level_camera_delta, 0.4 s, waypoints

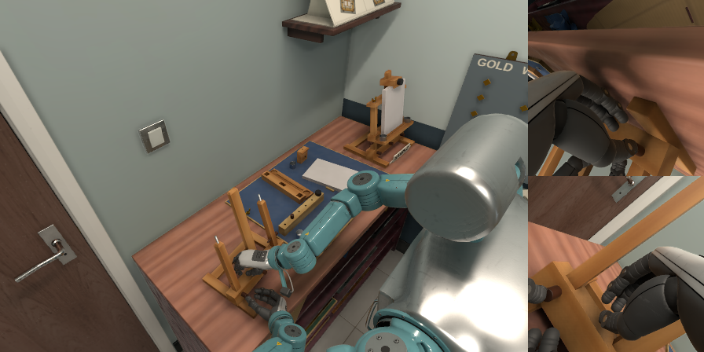R -105 827 543, -32 92 22, -90 -37 23, 7, tips 15 36 123, 24 58 125, 6 58 125. L -78 859 477, -80 17 58, -58 -49 -65, 22, tips 17 -29 125, 24 -66 125, 7 -66 125. Base. Camera 1696, -4 64 77, 100 6 0

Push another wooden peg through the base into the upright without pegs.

R493493502499500498528t504473504i500500500m500500500 L520495481499491478502t499501500i500500500m500499500 B500500500
